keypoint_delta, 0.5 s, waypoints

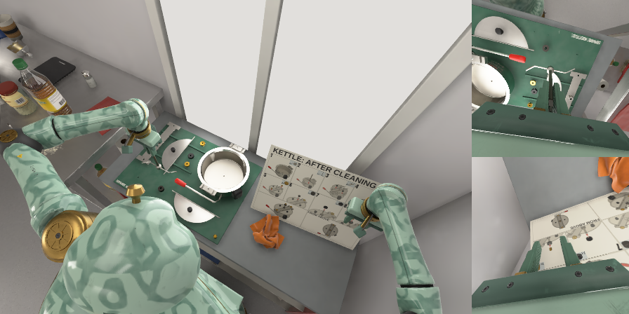R 411 789 238, 2 100 1, -87 1 49, 38. L -294 757 490, 0 100 0, -87 0 49, 8. Base. Camera 966, 2 85 53, 100 -2 0

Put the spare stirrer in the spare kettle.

R500501500501500499501500499 L619472503509500497495500505 B500500500
